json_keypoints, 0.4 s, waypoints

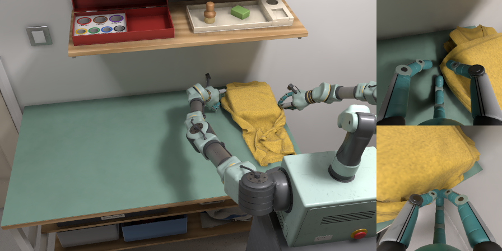R 719 -129 808, 52 54 -66, 63 -77 -14, 0, tips 0 -7 148, 5 4 148, -7 6 148. L 796 157 815, 58 -53 -62, -2 -77 64, 34, tips 0 25 147, 22 -13 146, -22 -13 147. Base. Camera -551 503 1993, 70 -11 -70, -14 -99 1
{"right": {"points": [656.6, -193.5, 886.9, 713.0, -120.9, 809.2, 725.5, -136.2, 806.5], "thumb": [0.0, -6.7, 148.1], "index": [5.5, 4.3, 148.1], "middle": [-7.3, 5.8, 148.2]}, "left": {"points": [726.6, 219.9, 889.5, 795.8, 136.0, 832.0, 796.7, 177.7, 797.7], "thumb": [0.0, 24.7, 146.6], "index": [21.5, -12.6, 146.3], "middle": [-22.1, -12.5, 146.6]}, "base": [0.0, 0.0, 0.000]}

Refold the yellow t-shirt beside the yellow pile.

{"right": {"points": [654.4, -208.2, 901.4, 705.9, -120.2, 831.3, 737.1, -170.0, 817.7], "thumb": [0.0, 22.6, 127.4], "index": [-27.2, -15.6, 117.6], "middle": [26.6, -15.2, 118.3]}, "left": {"points": [726.7, 219.9, 889.4, 795.9, 135.9, 832.1, 796.8, 177.8, 797.6], "thumb": [0.0, 24.9, 146.1], "index": [21.8, -12.9, 146.4], "middle": [-22.5, -12.2, 146.7]}}
